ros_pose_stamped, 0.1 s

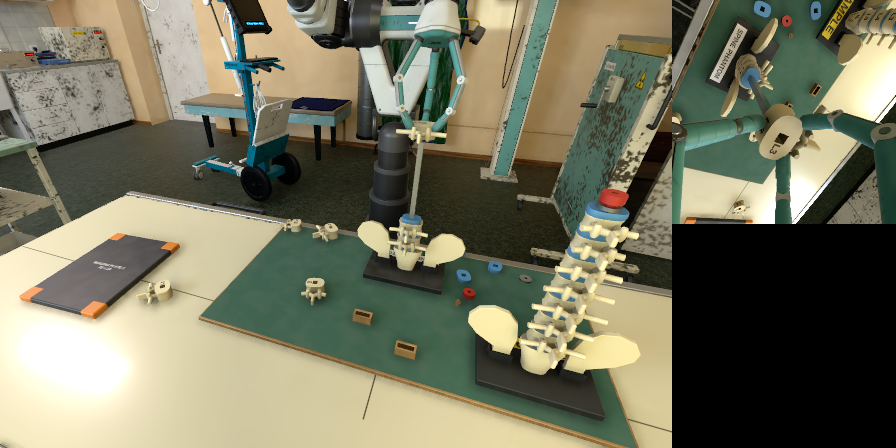R 411 125 1090, 35 1 -94, 94 5 35, 38, tips 0 -27 199, 22 11 199, -21 11 199. Base. Camera 1051 187 1253, -80 -30 -52, -35 94 -1
pose: {position: {x: 0.4115, y: 0.1246, z: 1.0902}, orientation: {x: 0.679, y: 0.713, z: 0.127, w: 0.123}}
gripper: {position: 0.0378}
thumb: {thumb_x: 0.0000, thumb_y: -0.0273, thumb_z: 0.1990}
index: {index_x: 0.0217, index_y: 0.0111, index_z: 0.1989}
middle: {middle_x: -0.0214, middle_y: 0.0113, middle_z: 0.1990}
base: {forward: 0.0000, left: 0.0000, turn_left: 0.000}

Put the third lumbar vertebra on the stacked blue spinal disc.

pose: {position: {x: 0.4122, y: 0.1244, z: 1.0744}, orientation: {x: 0.679, y: 0.713, z: 0.127, w: 0.122}}
gripper: {position: 0.0232}
thumb: {thumb_x: 0.0000, thumb_y: -0.0160, thumb_z: 0.1968}
index: {index_x: 0.0116, index_y: 0.0012, index_z: 0.1950}
middle: {middle_x: -0.0115, middle_y: 0.0032, middle_z: 0.1959}
base: {forward: 0.0001, left: -0.0001, turn_left: 0.000}
